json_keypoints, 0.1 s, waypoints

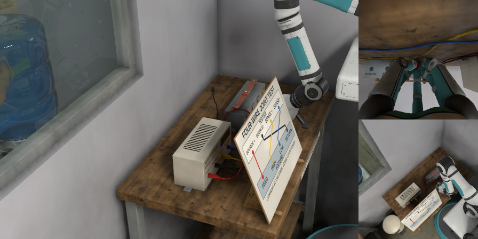R 438 -43 47, 70 -10 -70, 65 50 57, 1, tips 0 -10 145, 9 0 145, 3 7 148, -7 5 143, -8 -5 143. Base. Camera -12 1611 1069, 38 -77 -51, -91 -42 -5
{"arm": {"points": [353.3, -30.2, 131.0, 431.0, -47.9, 40.7, 444.7, -37.3, 52.8], "thumb": [0.0, -9.7, 145.2], "index": [8.7, -0.4, 145.0], "middle": [2.6, 7.2, 147.7], "ring": [-7.0, 4.5, 142.8], "little": [-8.1, -4.7, 142.9]}, "base": [0.0, 0.0, 0.000]}

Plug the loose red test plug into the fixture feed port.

{"arm": {"points": [334.8, -52.9, 141.2, 407.3, -81.7, 48.9, 426.7, -70.2, 64.7], "thumb": [0.0, 5.3, 135.2], "index": [-14.5, 4.7, 129.0], "middle": [-12.4, -16.8, 126.7], "ring": [5.4, -6.9, 131.0], "little": [7.8, 3.2, 130.9]}, "base": [0.4, 0.0, -0.001]}
